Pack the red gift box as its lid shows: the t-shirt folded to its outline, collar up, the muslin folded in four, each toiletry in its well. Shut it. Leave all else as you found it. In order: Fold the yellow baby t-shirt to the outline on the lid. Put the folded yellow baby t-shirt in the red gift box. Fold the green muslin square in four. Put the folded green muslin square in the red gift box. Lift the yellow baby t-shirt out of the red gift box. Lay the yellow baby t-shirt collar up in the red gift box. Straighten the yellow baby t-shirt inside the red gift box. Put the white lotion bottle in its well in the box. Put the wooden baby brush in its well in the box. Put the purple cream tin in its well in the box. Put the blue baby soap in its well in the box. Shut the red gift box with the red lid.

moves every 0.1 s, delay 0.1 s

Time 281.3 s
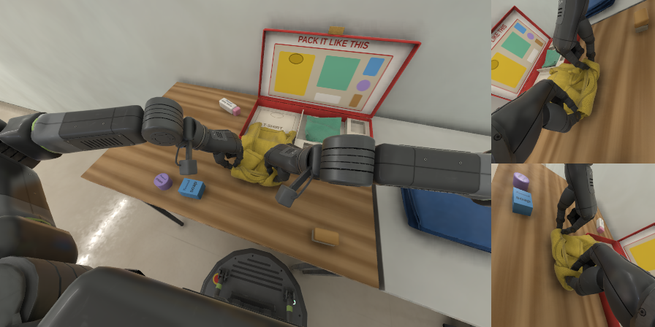C556 R517603303498600503441497581000t516540623i516556625m507545563r490543556l478542551e611560269 L487602314503600501407503464000t517459623i517445624m507455563r490457556l478458551e385554293

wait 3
L500499499
R501501500 L500500500
R501503501 L501503501
R501505502 L501506502
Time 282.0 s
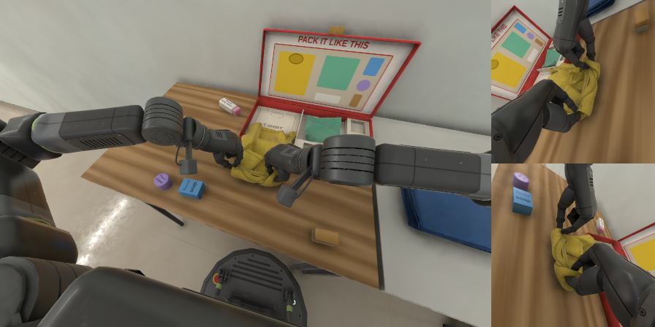C556 R518603303498600503441497581000t516540623i516556625m507545563r490543556l478542551e611560269 L487603314503600501407503464000t517459623i517445624m507455563r490457556l478458551e385554293

R501506502 L501506502
R501504502t503525488i505475487r500499501l500500501 L501504501t502476489i505524488
R501502501t501514495i503485494m500499505r500500503l501498502 L501502500t500487495i502514494m500501504r500502504l501501503
Rt500497500i500501500m499499509r500496506l501499504 L501500500t499504500i500498500m500501509r500504506l501503505
